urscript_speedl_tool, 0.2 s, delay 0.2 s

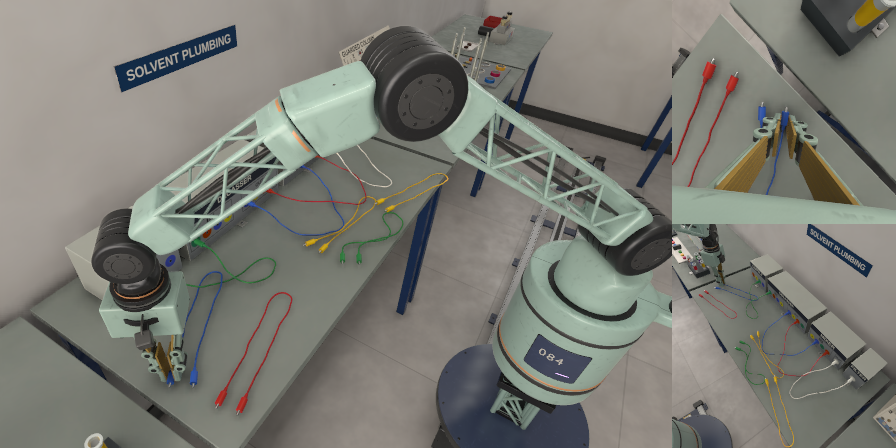R -289 805 477, 0 100 0, -99 0 -10, 12. Camera 1651, 3 65 76, 100 -5 0

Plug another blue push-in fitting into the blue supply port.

speedl(in_tool([-0.020, -0.003, -0.145, 0.02, 0.02, 0.17]), a=5)
rq_move(254)
